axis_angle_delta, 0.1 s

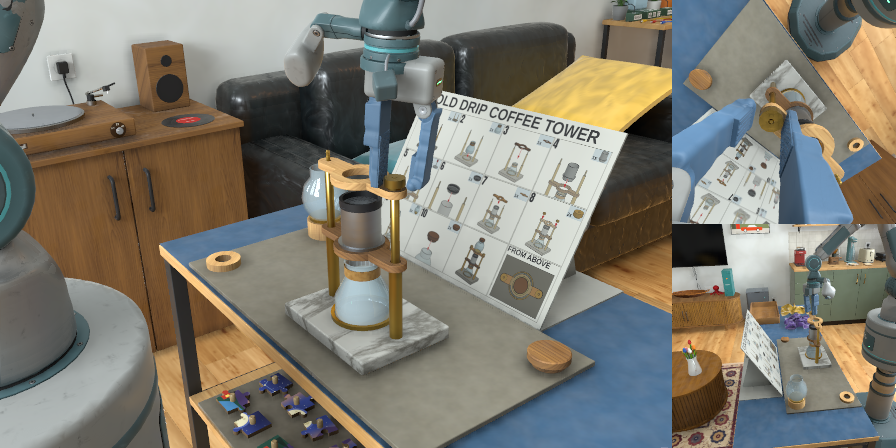R 496 37 259, -4 7 -100, -56 82 8, 35. Base. Camera 44 -644 542, 45 80 -39, 86 -50 -4

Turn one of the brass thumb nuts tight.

position: -0.6 -0.6 0.0; rotation: 0.00 0.02 1.00 31.5
base: 0.0 0.0 0.0
